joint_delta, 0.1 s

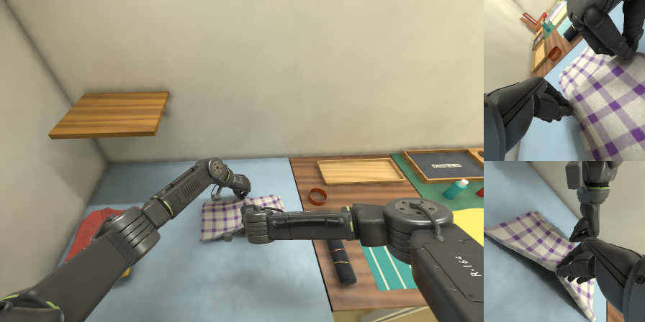R joints 63 18 -106 95 21 -63 88, 471 23 59, 0 0 -100, 97 25 0, 0, tips 13 37 105, 17 46 106, 2 40 106, -11 39 102, -24 40 92. L joints 45 11 -49 48 71 -54 -63, 593 51 39, 7 1 -100, -27 96 -1, 0, tips 11 -37 105, 18 -39 104, 3 -45 107, -11 -38 102, -23 -40 92. Torso joints 834. Base. Camera 135 8 705, 69 6 -72, 9 -100 0

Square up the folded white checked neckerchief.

Rt503526489i499484494m502492496r500500500l500500500 L501500500500500499501500t503491496i500501499m501502497r499492501l499496500 B500500500
